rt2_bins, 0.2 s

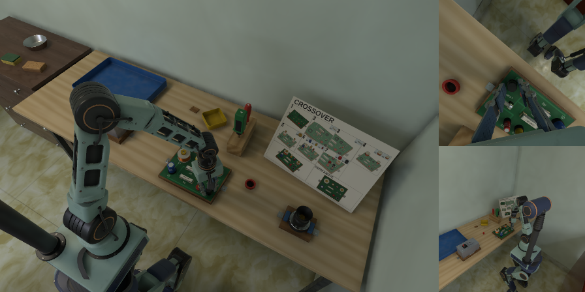R 366 -196 54, 0 -1 -100, -80 60 0, 33. Base. Camera -67 -461 1010, 54 27 -80, 46 -89 1

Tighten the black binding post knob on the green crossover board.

0 128 128 128 129 128 209 194 128 128 128
